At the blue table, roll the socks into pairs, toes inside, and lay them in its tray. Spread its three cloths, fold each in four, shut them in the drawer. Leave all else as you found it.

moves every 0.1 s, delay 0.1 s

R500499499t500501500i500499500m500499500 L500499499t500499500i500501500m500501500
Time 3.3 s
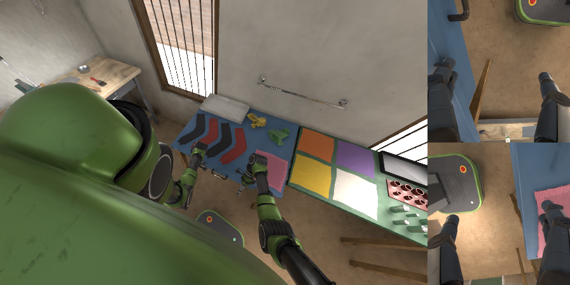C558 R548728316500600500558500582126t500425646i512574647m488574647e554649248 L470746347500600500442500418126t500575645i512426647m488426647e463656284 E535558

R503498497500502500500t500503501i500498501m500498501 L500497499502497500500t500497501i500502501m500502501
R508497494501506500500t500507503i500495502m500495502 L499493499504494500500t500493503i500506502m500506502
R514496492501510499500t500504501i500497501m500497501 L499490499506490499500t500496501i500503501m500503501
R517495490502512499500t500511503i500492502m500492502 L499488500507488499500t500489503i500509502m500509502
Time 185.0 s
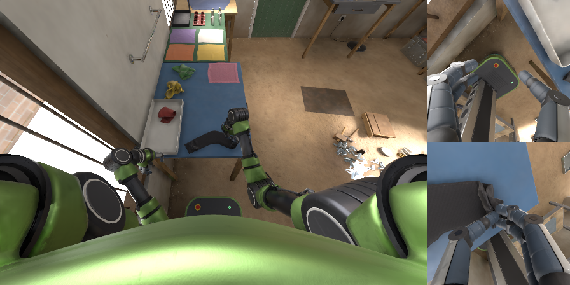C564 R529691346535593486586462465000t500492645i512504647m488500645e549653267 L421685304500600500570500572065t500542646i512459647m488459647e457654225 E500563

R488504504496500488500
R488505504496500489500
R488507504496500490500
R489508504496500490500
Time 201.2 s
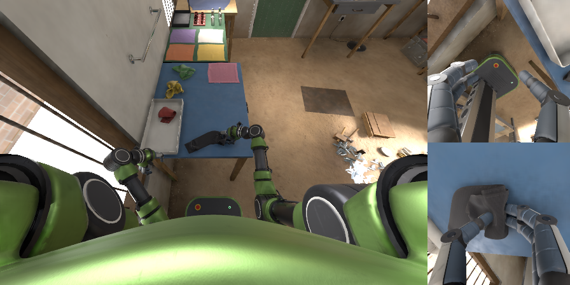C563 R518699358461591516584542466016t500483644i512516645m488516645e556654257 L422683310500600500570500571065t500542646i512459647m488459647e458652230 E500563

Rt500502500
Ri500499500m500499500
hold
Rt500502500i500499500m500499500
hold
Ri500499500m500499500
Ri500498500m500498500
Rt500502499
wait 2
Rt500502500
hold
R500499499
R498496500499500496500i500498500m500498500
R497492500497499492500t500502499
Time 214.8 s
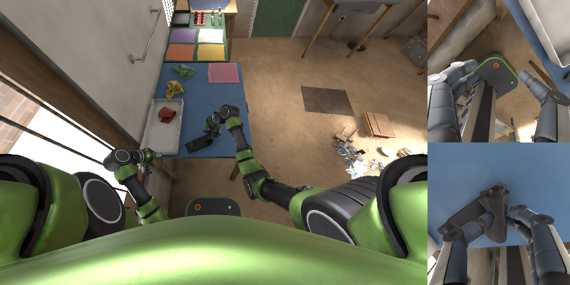C564 R496692357496600502600504495011t500485644i512514646m488514646e544650275 L421685304500600500570500572065t500542646i512459647m488459647e457654225 E500563

R484495495500489481500
R484497494501489482500
R484499493502488483500
R484501493503487483500
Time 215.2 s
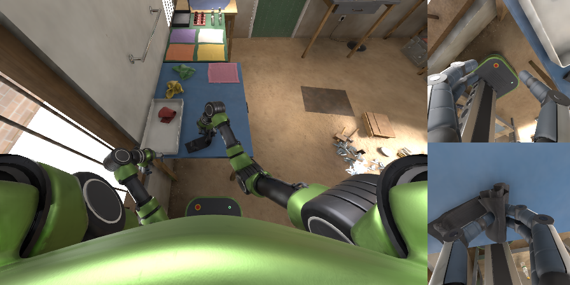C564 R491690356519598502598481508011t500486644i512514646m488514646e537647280 L421685304500600500570500572065t500542646i512459647m488459647e458654225 E500563

R483502493503487483500
R483503493503487484500
R483504493503488485500
R485505493504488486500
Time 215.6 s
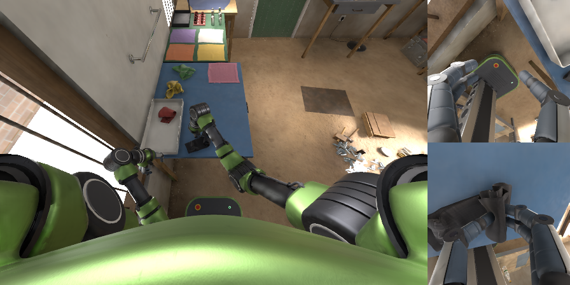C564 R486691354537592510590461522011t500486644i512514646m488514646e529645281 L421685304500600500570500572065t500542646i512459647m488459647e458654225 E500563

R486506493505489486500
R487507493505490487500
R488509494505491488500m500498499
R489509495505491489500
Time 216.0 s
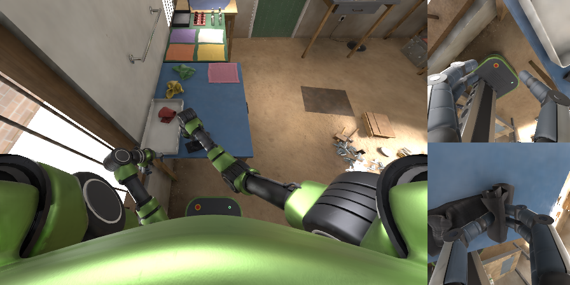C564 R481693352551584521578445531011t500486644i512514646m488514646e523643280 L421685304500600500570500572065t500542646i512459647m488459647e458654225 E500563

R491509495504492491500
R494506496503494494500
Rm500498500
hold
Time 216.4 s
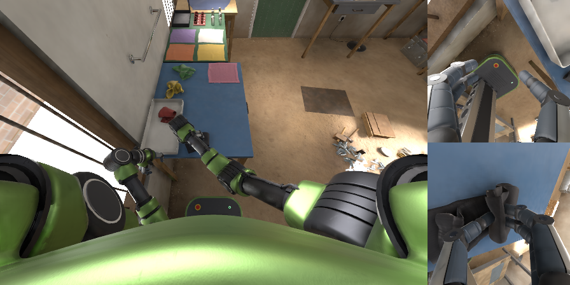C564 R477696350558576530568435535010t500486644i512514646m488513645e519641279 L421685304500600500570500572065t500542646i512459647m488459647e458654225 E500563

R501500499500500500500
Ri500498499
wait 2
R500499499499500503500t500501500i500499500m500499500
R500499499497500506500t500497501i500503501m500503500
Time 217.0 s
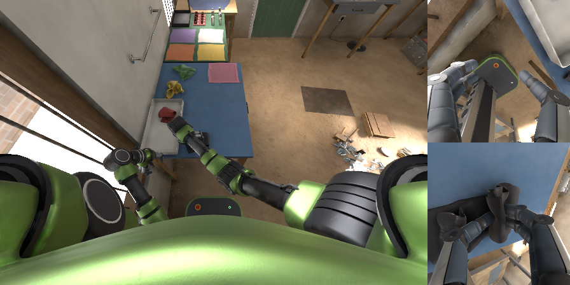C564 R477696350558576531567434535010t500486644i512513646m488513646e519641279 L421685304500600500570500572065t500542646i512459647m488459647e458654225 E500563

R499499498495500509500t500495502i500505501m500505501
R497499497494500511500t500495501i500505501m500506501
R494499495494500513500t500488500i500511500m500513500
R491500494493500514500t500496500i500503500m500504500
